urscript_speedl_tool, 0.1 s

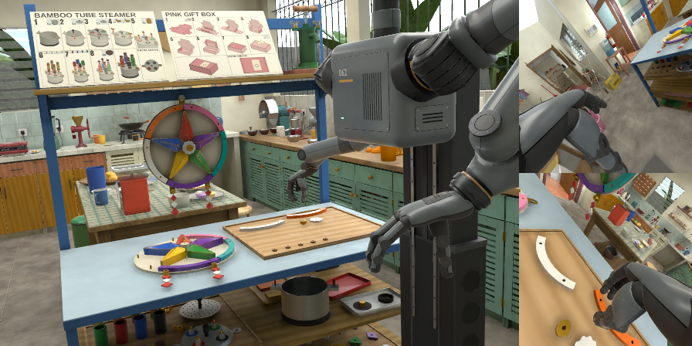R 127 459 1897, 0 100 -2, -70 1 71, 32, tips 17 22 124, 26 71 124, 6 70 124, -13 41 67. L 224 298 733, -20 98 2, 97 20 -9, 96, tips 17 13 122, 29 -106 123, 6 -107 125, -18 -107 121. Base. Camera 1381, -1 18 98, 100 7 0

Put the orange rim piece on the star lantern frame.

speedl(in_tool([-0.161, 0.036, 0.000, -0.01, 0.07, 0.64]), a=5) # right
rq_move(169) # right
set_thumb([0.000, 0.000, 0.000]) # right
set_index([0.000, 0.000, 0.000]) # right
set_middle([0.000, 0.000, 0.000]) # right
set_ring([0.000, 0.000, 0.000]) # right
speedl(in_tool([0.000, 0.000, 0.000, 0.00, 0.00, 0.00]), a=5) # left
rq_move(0) # left
set_thumb([0.000, 0.000, 0.000]) # left
set_index([0.000, 0.000, 0.000]) # left
set_middle([0.000, 0.000, 0.000]) # left
set_ring([0.000, 0.000, 0.000]) # left
set_base([0.000, 0.000, 0.00])
